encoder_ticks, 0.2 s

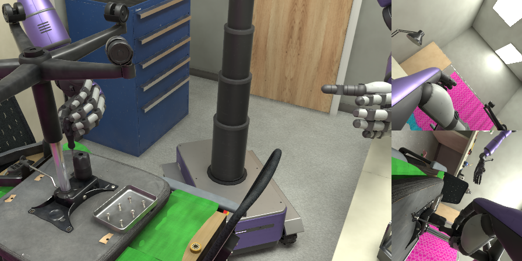R joints -49 72 -21 100 -110 -60 87, 431 -725 904, 87 -45 -19, 47 88 11, 26, tips 25 56 217, 37 106 219, 8 110 220, -22 106 213, -48 107 191. L joints 33 27 -58 71 -1 41 126, 753 13 1080, -18 -98 10, -96 15 -24, 168, tips 26 18 216, 37 -182 218, 7 -183 219, -22 -184 213, -49 -181 180. Torso joints 688. Camera 1647 -705 1605, -81 26 -52, 29 96 2
1493,2865,1806,3190,800,1360,3039,26,25,56,217,37,106,219,8,110,220,-22,106,213,-48,107,191,2426,2360,1388,2854,2038,2511,3479,168,26,18,216,37,-182,218,7,-183,219,-22,-184,213,-49,-181,180,688

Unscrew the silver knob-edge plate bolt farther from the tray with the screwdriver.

1482,2870,1814,3200,817,1359,3027,12,30,83,208,36,87,213,8,104,218,-21,101,211,-48,107,191,2427,2360,1388,2854,2038,2510,3479,168,26,18,216,37,-182,218,7,-183,219,-22,-184,213,-49,-181,180,688
